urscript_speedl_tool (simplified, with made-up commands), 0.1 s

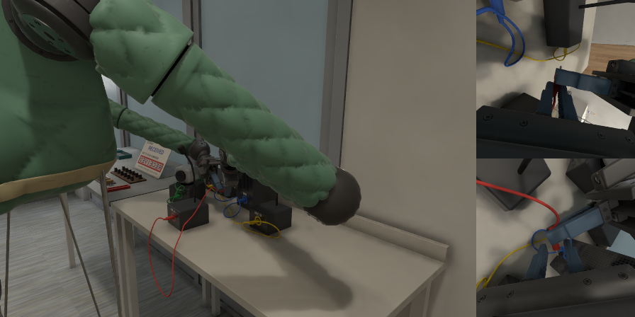R -43 421 1224, -11 82 56, -17 -57 80, 29. L -70 423 1227, 42 55 -72, 11 -82 -56, 11. Base. Camera 539, 0 24 97, 100 0 0

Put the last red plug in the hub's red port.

right: speedl(in_tool([0.000, 0.001, -0.074, 0.00, 0.00, 0.00]), a=5)
right: rq_move(189)
left: speedl(in_tool([0.000, 0.000, 0.000, 0.00, 0.00, 0.00]), a=5)
left: rq_move(255)
set_base([0.000, 0.000, 0.00])
